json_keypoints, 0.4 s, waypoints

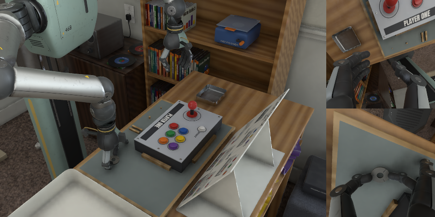R 409 -270 15, 0 4 -100, -24 97 4, 32, tips 0 -27 129, 23 91 138, 0 23 130, -23 92 138. L 484 117 206, 1 0 -100, -60 -80 -1, 50, tips 0 34 145, 23 -33 147, 0 -33 147, -23 -33 146. Base. Camera 911 -903 819, -34 72 -60, 91 41 -2
{"right": {"points": [409.7, -275.1, 135.0, 415.7, -295.6, 14.1, 403.2, -245.2, 16.1], "thumb": [0.0, -26.7, 129.1], "index": [23.0, 91.4, 138.1], "middle": [0.0, 22.9, 130.4], "ring": [-23.0, 91.8, 138.1]}, "left": {"points": [482.9, 117.1, 326.4, 463.2, 89.3, 206.2, 505.1, 144.8, 206.6], "thumb": [0.0, 34.1, 144.8], "index": [23.0, -33.1, 146.7], "middle": [0.0, -33.2, 146.5], "ring": [-23.0, -33.5, 146.3]}, "base": [0.0, 0.0, 0.000]}

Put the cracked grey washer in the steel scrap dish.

{"right": {"points": [409.5, -275.1, 136.7, 414.1, -289.4, 16.2, 405.1, -253.5, 17.3], "thumb": [0.0, -23.8, 128.1], "index": [23.0, 87.1, 140.9], "middle": [0.0, 18.1, 128.2], "ring": [-23.0, 91.5, 138.6]}, "left": {"points": [483.7, 117.5, 325.5, 463.7, 89.7, 205.3, 505.8, 145.4, 205.7], "thumb": [0.0, 35.2, 144.7], "index": [23.0, -33.0, 146.8], "middle": [0.0, -32.9, 146.5], "ring": [-23.0, -33.2, 146.3]}}
